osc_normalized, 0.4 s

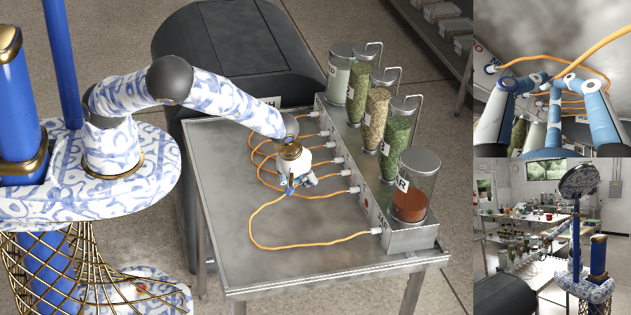R 542 -33 75, 27 31 -91, -74 68 1, 7, tips 0 -15 145, 6 7 142, -4 9 143. Base. Camera 310 -1308 1205, 4 77 -63, 100 -4 2

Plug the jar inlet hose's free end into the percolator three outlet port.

[0.333, -0.252, -0.081, 0.000, 0.001, -0.452, 0.67, 0.000, 0.008, -0.009, -0.007, -0.006, -0.013, 0.010, -0.008, -0.012, 0.000, 0.000, 0.000]
